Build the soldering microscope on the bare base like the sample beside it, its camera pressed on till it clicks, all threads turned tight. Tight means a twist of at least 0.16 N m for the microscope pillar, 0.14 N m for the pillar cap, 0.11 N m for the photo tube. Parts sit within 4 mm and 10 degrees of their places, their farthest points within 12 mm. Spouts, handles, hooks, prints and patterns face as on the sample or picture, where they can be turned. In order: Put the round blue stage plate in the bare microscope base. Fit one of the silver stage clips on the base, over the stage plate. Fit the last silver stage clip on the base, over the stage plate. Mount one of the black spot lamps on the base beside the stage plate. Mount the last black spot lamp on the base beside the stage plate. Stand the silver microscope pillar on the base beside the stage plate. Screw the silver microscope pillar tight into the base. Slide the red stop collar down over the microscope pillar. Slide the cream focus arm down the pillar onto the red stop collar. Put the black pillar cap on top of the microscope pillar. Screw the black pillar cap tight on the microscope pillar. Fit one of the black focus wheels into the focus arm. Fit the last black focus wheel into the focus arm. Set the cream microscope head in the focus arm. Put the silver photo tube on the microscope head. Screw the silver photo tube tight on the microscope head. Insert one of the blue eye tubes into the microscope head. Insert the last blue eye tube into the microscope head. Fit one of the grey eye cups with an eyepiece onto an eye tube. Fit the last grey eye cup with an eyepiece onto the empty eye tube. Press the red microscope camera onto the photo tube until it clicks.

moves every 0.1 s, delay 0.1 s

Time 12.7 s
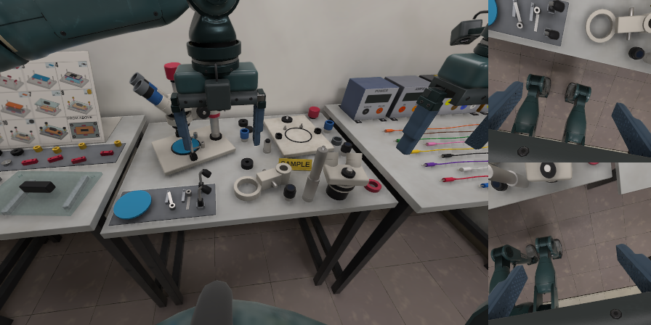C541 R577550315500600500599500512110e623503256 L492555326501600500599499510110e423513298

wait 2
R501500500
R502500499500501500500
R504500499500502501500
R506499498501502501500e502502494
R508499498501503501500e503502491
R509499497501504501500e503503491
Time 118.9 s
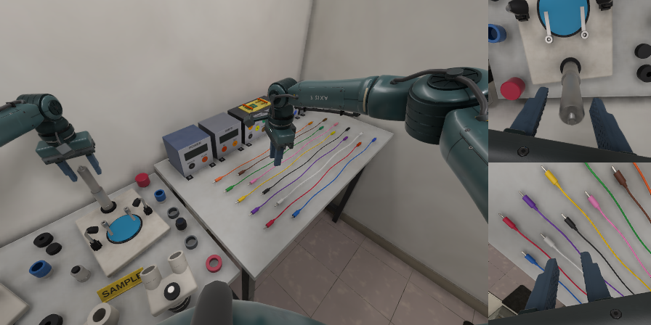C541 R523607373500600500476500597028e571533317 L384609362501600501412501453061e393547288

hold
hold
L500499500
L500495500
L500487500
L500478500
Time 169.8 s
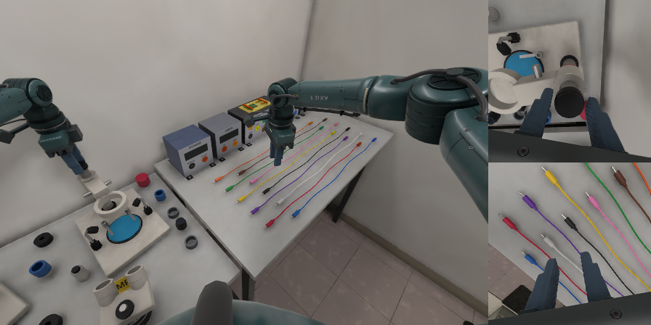C541 R523607373500600500476500597028e571533317 L384600362500600501446499584041e391540287

L500500500500486500500
hold
L500499500500500500500
L499499500500502500460
L499500500500508500500
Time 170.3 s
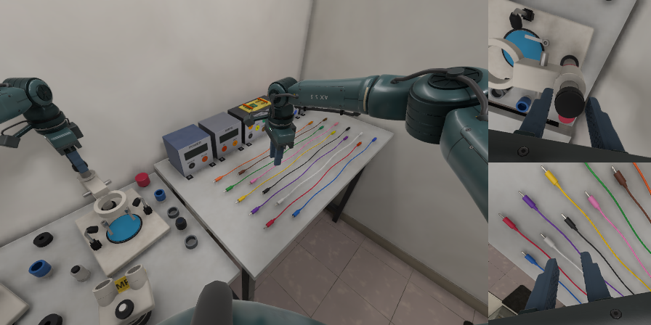C541 R523607373500600500476500597028e571533317 L384599362501600501422500563041e391540287

L500500500500517500500
L500500500500533500500
L500500500500548500500
L500500500500555500500e499499500
L500500500500556500500
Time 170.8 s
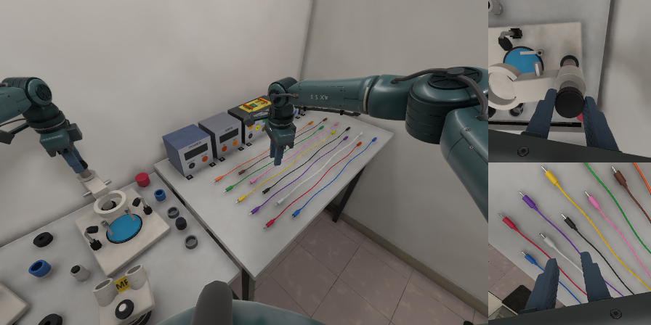C541 R523607373500600500476500597028e571533317 L384599362501600501457499590033e391541287

L500500500500556500500
L500500500500557500500
L500500500500557500500e499499500
L500500499500556500500
L500500499500556500500
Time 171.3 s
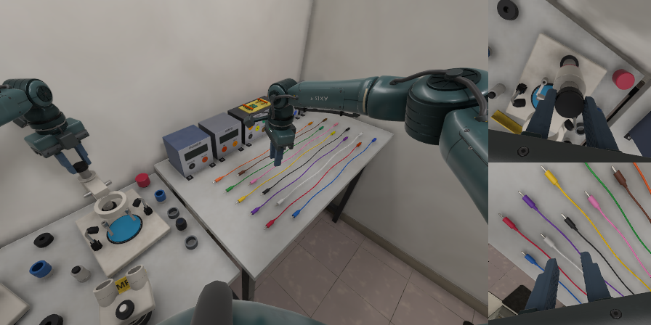C541 R523607373500600500476500597028e571533317 L384600362501600501553499585033e391541287

L500500499500557500500
Re500500500 L500500499500557500500e500499500
L500500499500556500500
L500500499500556500500
L499500499500556500500
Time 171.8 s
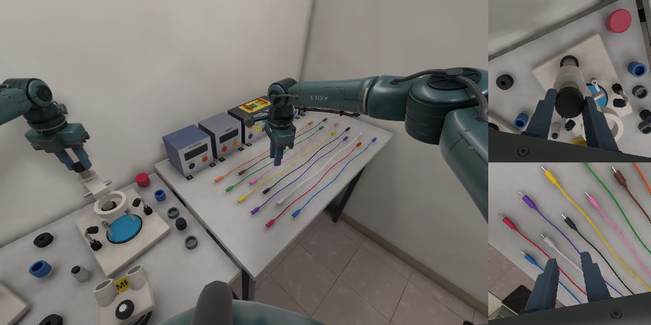C541 R523607373500600500476500597028e571533317 L384600362501600501600499500033e391541287

L499500499500557500500e499499500
L499500499500557500500
L499500499500556500500
L499500499500556500500
L499500499500556500500
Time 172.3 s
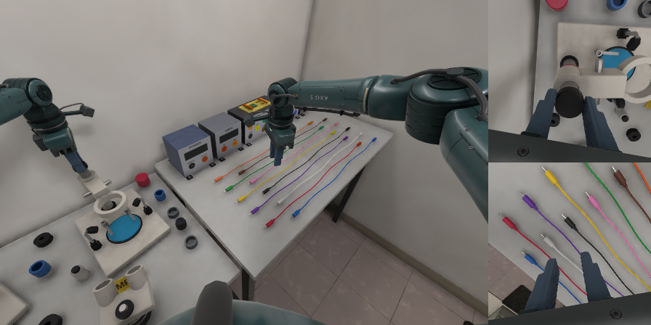C541 R523607373500600500476500597028e571533317 L384600362501600501554501416033e391542287

L499500499500557500500e499498499
L499500500500557500500
L500500500500558500500
L501500499500558500500
L500500499500555500500
